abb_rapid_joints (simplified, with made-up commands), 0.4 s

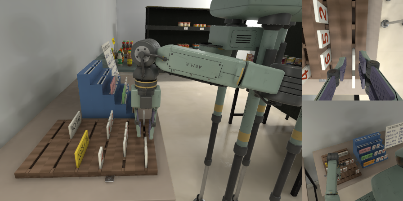R joints -104 96 76 122 77 98 70, 520 268 78, 0 0 -100, -100 0 0, 24. Torso joints 598. Base. Camera 540 790 400, -6 -92 -38, -100 6 3
MoveAbsJ [-103.8,96.2,76.4,121.6,77.2,98.1,70.5], v10, fine, tool0;
g_MoveTo 24.0;
Set_torso [597.6];
Set_base [0.0,0.0,0.0];

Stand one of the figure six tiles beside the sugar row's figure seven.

MoveAbsJ [-104.9,93.6,80.8,122.5,82.1,95.8,71.6], v100, fine, tool0;
